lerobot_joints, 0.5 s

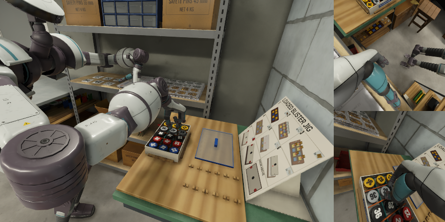R joints 106 43 -83 115 53 -66 53, 710 -25 921, -1 4 -100, 91 42 1, 8, tips 21 38 153, 24 78 155, 9 55 92. L joints 57 77 -22 130 105 -104 20, 383 348 984, -73 14 -67, -51 53 67, 119, tips 21 14 152, 30 -130 154, 6 -130 154. Torso joints 409. Base. Camera 645 -735 1352, 3 90 -44, 100 -2 4
{"right_j1.pos": 106.1, "right_j2.pos": 42.7, "right_j3.pos": -82.6, "right_j4.pos": 115.3, "right_j5.pos": 53.1, "right_j6.pos": -66.3, "right_j7.pos": 53.0, "right_grip.pos": 7, "right_thumb_x.pos": 21.3, "right_thumb_y.pos": 37.7, "right_thumb_z.pos": 153.3, "right_index_x.pos": 23.6, "right_index_y.pos": 78.4, "right_index_z.pos": 154.5, "right_middle_x.pos": 8.8, "right_middle_y.pos": 54.6, "right_middle_z.pos": 92.3, "left_j1.pos": 56.7, "left_j2.pos": 77.2, "left_j3.pos": -22.2, "left_j4.pos": 129.8, "left_j5.pos": 105.4, "left_j6.pos": -103.7, "left_j7.pos": 19.5, "left_grip.pos": 100, "left_thumb_x.pos": 21.4, "left_thumb_y.pos": 13.5, "left_thumb_z.pos": 151.9, "left_index_x.pos": 29.9, "left_index_y.pos": -129.6, "left_index_z.pos": 153.6, "left_middle_x.pos": 5.8, "left_middle_y.pos": -130.1, "left_middle_z.pos": 154.5, "t1.pos": 408.8, "forward.pos": 0.0, "left.pos": 0.0, "turn_left.pos": 0.0}

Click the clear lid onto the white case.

{"right_j1.pos": 107.8, "right_j2.pos": 42.6, "right_j3.pos": -80.9, "right_j4.pos": 115.7, "right_j5.pos": 55.8, "right_j6.pos": -68.4, "right_j7.pos": 52.3, "right_grip.pos": 7, "right_thumb_x.pos": 21.4, "right_thumb_y.pos": 37.3, "right_thumb_z.pos": 153.3, "right_index_x.pos": 22.8, "right_index_y.pos": 78.7, "right_index_z.pos": 154.9, "right_middle_x.pos": 8.5, "right_middle_y.pos": 55.0, "right_middle_z.pos": 91.6, "left_j1.pos": 56.7, "left_j2.pos": 77.1, "left_j3.pos": -22.3, "left_j4.pos": 129.8, "left_j5.pos": 105.4, "left_j6.pos": -103.8, "left_j7.pos": 19.6, "left_grip.pos": 100, "left_thumb_x.pos": 21.3, "left_thumb_y.pos": 13.5, "left_thumb_z.pos": 151.9, "left_index_x.pos": 30.0, "left_index_y.pos": -129.6, "left_index_z.pos": 153.6, "left_middle_x.pos": 5.8, "left_middle_y.pos": -130.1, "left_middle_z.pos": 154.5, "t1.pos": 408.8, "forward.pos": 0.0, "left.pos": -0.1, "turn_left.pos": 0.0}
